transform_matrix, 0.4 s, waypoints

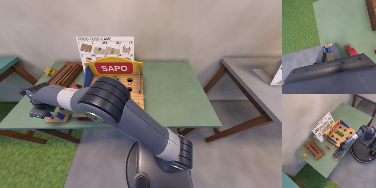R 240 682 87, -1 61 -79, 100 2 0, 23. Base. Head 0 53. Camera 14 155 561, 60 0 -80, 0 -100 0
matrix: -0.016 1.000 -0.012 0.240 0.789 0.020 0.615 0.682 0.615 0.000 -0.789 0.087; gripper: 0.023
base: 0.000 0.000 0.000
head: 0.000 0.926

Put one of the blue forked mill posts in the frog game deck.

matrix: -0.008 1.000 -0.007 0.263 0.787 0.011 0.616 0.583 0.616 -0.001 -0.787 0.158; gripper: 0.000
